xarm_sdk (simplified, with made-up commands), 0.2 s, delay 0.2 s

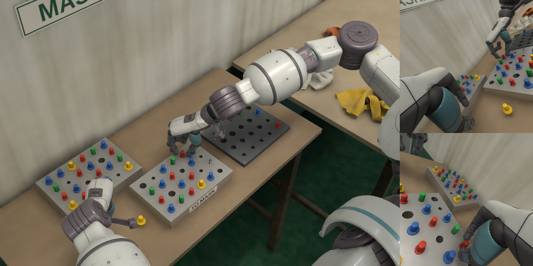R 740 247 885, 4 4 -100, 75 66 6, 9, tips 21 37 153, 23 78 155, 9 55 85. L 649 567 944, 20 -12 -97, -84 49 -23, 11, tips 21 -36 153, 23 -80 155, 9 -54 93. Base. Camera -91 840 2031, 54 -43 -72, -61 -79 1
right.set_servo_cartesian([739.8, 246.7, 884.5, 176.5, -0.3, 131.3])
right.set_gripper_position(64)
right.move_thumb(21.0, 37.2, 153.5)
right.move_index(23.3, 78.2, 155.0)
right.move_middle(8.7, 55.0, 84.7)
left.set_servo_cartesian([648.6, 566.6, 944.2, -166.5, 0.1, -120.2])
left.set_gripper_position(75)
left.move_thumb(21.2, -36.1, 153.0)
left.move_index(23.5, -79.6, 154.5)
left.move_middle(8.6, -54.4, 92.5)
base.move(0.0, 0.0, 0.0)

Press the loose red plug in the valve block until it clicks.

right.set_servo_cartesian([740.5, 247.2, 897.5, 175.5, -0.2, 131.3])
right.set_gripper_position(76)
right.move_thumb(21.1, 36.3, 153.4)
right.move_index(23.0, 79.1, 155.0)
right.move_middle(8.8, 54.9, 90.2)
left.set_servo_cartesian([648.6, 566.6, 944.0, -166.5, 0.1, -120.2])
left.set_gripper_position(76)
left.move_thumb(21.4, -35.9, 152.9)
left.move_index(23.3, -80.0, 154.4)
left.move_middle(8.1, -53.9, 92.6)
base.move(-0.1, 0.0, 0.0)
